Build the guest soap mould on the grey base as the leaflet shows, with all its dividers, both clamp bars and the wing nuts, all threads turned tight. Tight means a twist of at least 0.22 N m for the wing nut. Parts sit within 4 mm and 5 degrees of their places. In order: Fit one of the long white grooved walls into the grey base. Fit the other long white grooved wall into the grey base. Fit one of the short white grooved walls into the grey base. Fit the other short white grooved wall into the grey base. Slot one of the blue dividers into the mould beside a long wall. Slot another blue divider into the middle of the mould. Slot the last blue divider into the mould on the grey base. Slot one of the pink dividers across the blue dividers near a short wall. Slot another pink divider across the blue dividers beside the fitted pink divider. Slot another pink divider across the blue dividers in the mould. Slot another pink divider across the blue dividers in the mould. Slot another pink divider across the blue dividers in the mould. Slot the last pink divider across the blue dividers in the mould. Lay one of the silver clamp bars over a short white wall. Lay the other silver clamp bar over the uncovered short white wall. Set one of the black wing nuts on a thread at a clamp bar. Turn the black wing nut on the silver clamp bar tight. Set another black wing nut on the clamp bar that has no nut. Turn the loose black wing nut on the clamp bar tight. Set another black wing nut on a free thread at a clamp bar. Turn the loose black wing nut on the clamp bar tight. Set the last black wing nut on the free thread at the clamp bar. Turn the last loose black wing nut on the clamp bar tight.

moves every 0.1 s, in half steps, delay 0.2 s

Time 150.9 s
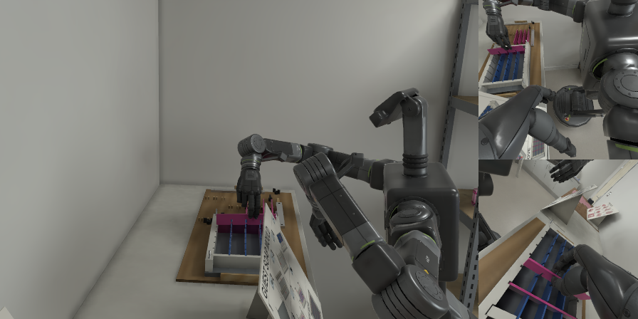C515 R515637608499600495498495400000t515539624i524553625m506554625r490543556l478542551e575607676 L567614505555581482513470405096t515512623i521394624m504394625r487393622l472396602e575607434

hold
hold
R503496503
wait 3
R504508502499504506500
R504514502499506508500
R504512502498506507500
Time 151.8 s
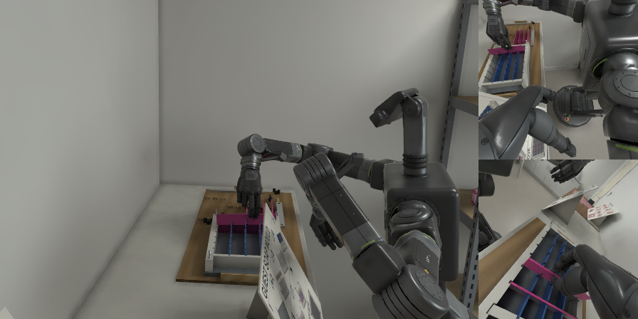C515 R515637608499600496498496400000t515539624i524553625m506554625r490543556l478542551e575607676 L567614505555581482513470405096t515512623i521394624m504394625r487393622l472396602e575607434

hold
hold
hold
R503500500
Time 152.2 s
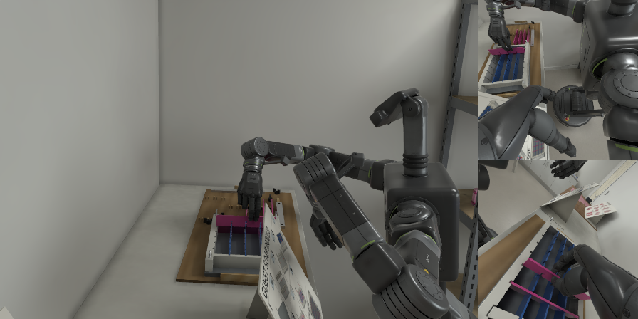C515 R515639608495600495495495400000t515539624i524553625m506554625r490543556l478542551e577608678 L567614506555581482513470405096t515512623i521394624m504394625r487393622l472396602e575607434

hold
R503504500
R501508502
R501510502
R503506503
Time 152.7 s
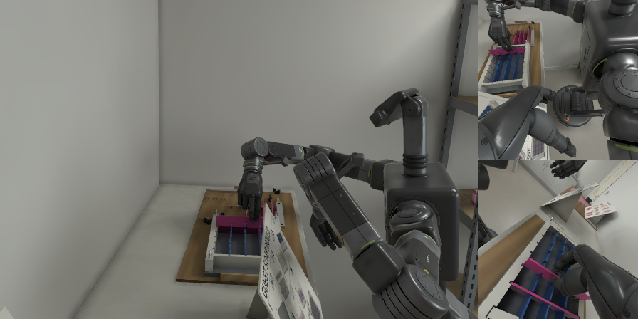C515 R515640608495600495495495400000t515539624i524553625m506554625r490543556l478542551e577608678 L567614505555581482513470405096t515512623i521394624m504394625r487393622l472396602e575607434

R504502502
hold
hold
hold
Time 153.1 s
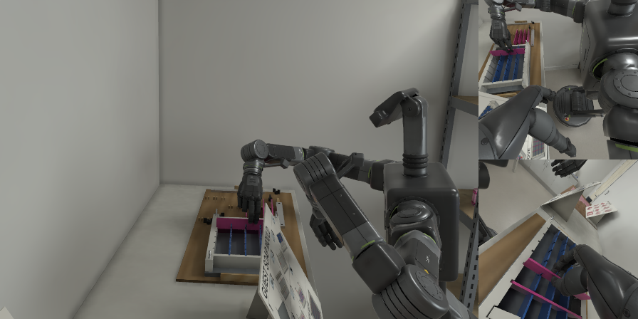C515 R515642608495600495495495400000t515539624i524553625m506554625r490543556l478542551e577609678 L567614505555581482513470405096t515512623i521394624m504394625r487393622l472396602e575607434

R501508502
R501518502
R501526502
R501524502
R503522500
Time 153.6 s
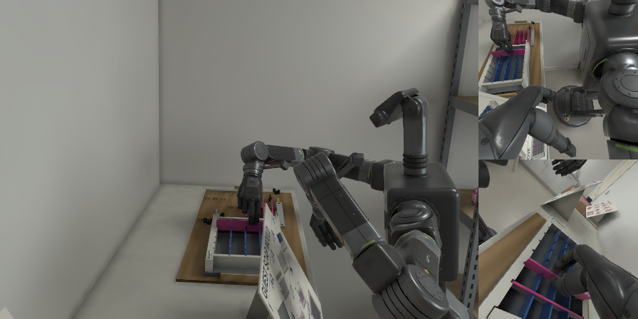C515 R515643608495600495495495400000t515539624i524553625m506554625r490543556l478542551e577610678 L567614505555581482513470405096t515512623i521394624m504394625r487393622l472396602e575607434

R503518500
R504512502
R503508503
R501504502
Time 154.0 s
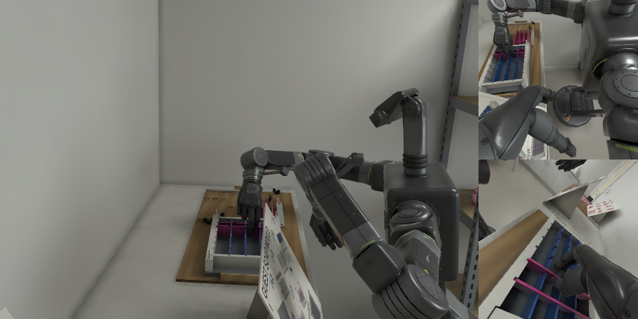C515 R515648608495600495495495400000t515539624i524553625m506554625r490543556l478542551e577613679 L567614505555581482513470405096t515512623i521394624m504394625r487393622l472396602e575607434

hold
hold
hold
Rt501505498i499497499m500498499
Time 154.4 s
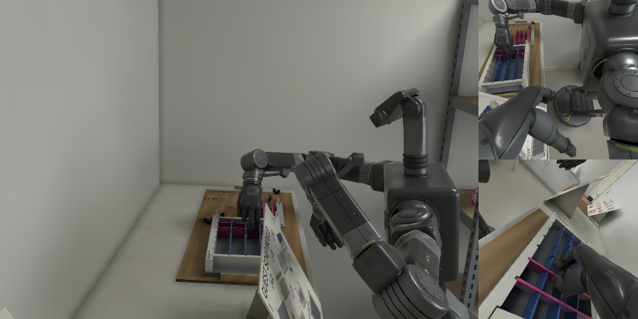C515 R515649608495600495495495400000t515539624i524553625m506554625r490543556l478542551e578613679 L567614505555581482513470405096t515512623i521394624m504394625r487393622l472396602e575607434

R501498502t500499500i500499500m500499500
Ri500501500m500501500
Rt500499500i500502500m500502500
Rt500498500i500503500m500503500
Rt500497500i500503500m500503500
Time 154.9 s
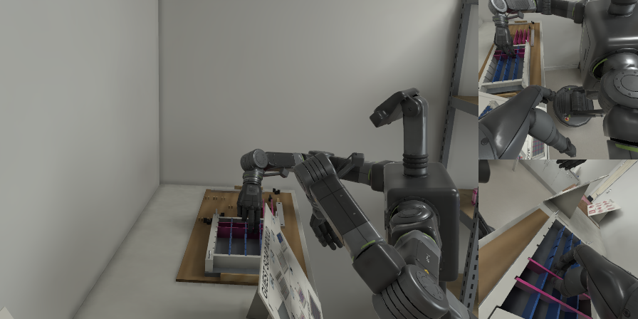C515 R515649608495600495495495400002t515537624i524554625m506555625r490543556l478542551e578613679 L567614505555581482513470405096t515512623i521394624m504394625r487393622l472396602e575607434

Rt500496500i500505500m500505500r500499501l500500501
Rt500498500r500498504l500499504
Rt500498500i500503500r500499503l501497504
R504484502501502502500t500500501i500501500m500500501r500498506l500499504
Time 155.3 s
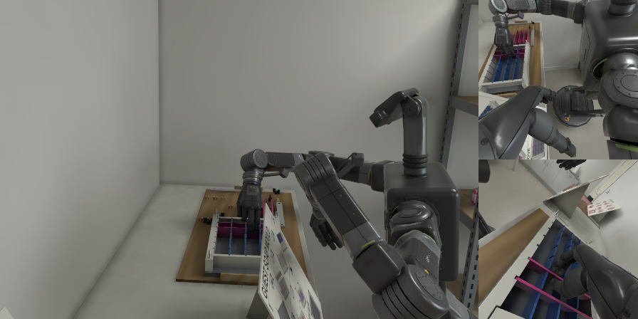C515 R515649608495600495495495400010t515534624i524559625m506559625r490543556l478542551e578613679 L567614505555581482513470405096t515512623i521394624m504394625r487393622l472396602e575607434

R503458503501504502500m500499500r500499504e500474503
R502444512500512500500r500500504l500500502e508466509
R499454527500526500500r500500502
R499472543502538499500r500500502l500500502
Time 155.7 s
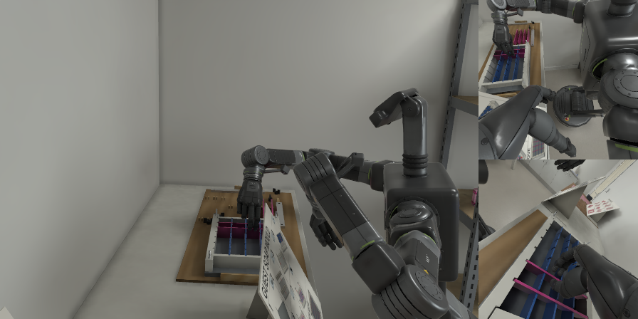C515 R515645608494600496493495400012t515533625i524560625m506560625r490541562l478540556e578612679 L567614505555581482513470405096t515512623i521394624m504394625r487393622l472396602e575607434

R498482551500542497500r500500502l500500502
R497488552500542497500r500500502
R497492552500542500500l501500501
R497496552502542499500
